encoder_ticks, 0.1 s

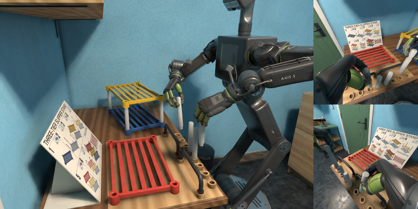R joints 48 20 -56 115 46 -70 60, 404 96 234, -23 51 -83, 91 42 0, 14, tips 16 31 124, 22 59 126, 4 60 126, -12 54 122, -28 55 110. L joints 50 101 -65 126 98 -28 30, 379 316 250, 0 -51 -86, -100 -1 0, 15, tips 16 -29 124, 21 -60 126, 4 -59 126, -13 -53 122, -28 -55 109. Torso joints 460. Base. Camera 739 1049 591, -22 -92 -34, -97 24 -2
2590,2273,1406,3356,2576,1251,2734,14,16,31,124,22,59,126,4,60,126,-12,54,122,-28,55,110,2620,3200,1305,3480,3165,1729,2391,15,16,-29,124,21,-60,126,4,-59,126,-13,-53,122,-28,-55,109,460,0,0,2048

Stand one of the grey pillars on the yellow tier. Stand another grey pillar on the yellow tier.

2635,2321,1452,3389,2614,1199,2783,0,17,52,117,20,45,121,5,51,122,-12,53,122,-28,54,110,2694,3212,1365,3488,3224,1618,2409,0,17,-45,119,20,-50,122,4,-53,124,-13,-53,122,-28,-55,109,459,0,0,2048
